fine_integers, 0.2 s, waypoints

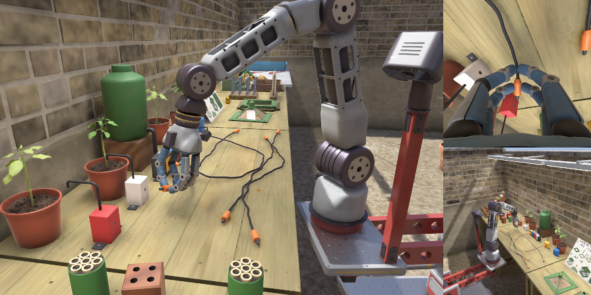R 798 182 73, 23 9 -97, -77 62 -13, 0, tips 18 -7 147, 18 8 148, -18 13 146, -18 -11 145. Base. Camera 686 881 409, 0 -95 -33, -100 1 -1
79795,18182,7344,-12644,26039,-348,0,1810,-737,14732,1842,849,14795,-1842,1262,14588,-1842,-1139,14549,0,0,0

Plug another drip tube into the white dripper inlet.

79430,17720,8616,-10370,26690,-23,60,1806,2362,12699,1842,-3435,11519,-1842,-2698,11939,-1842,2667,11960,-2,-9,0
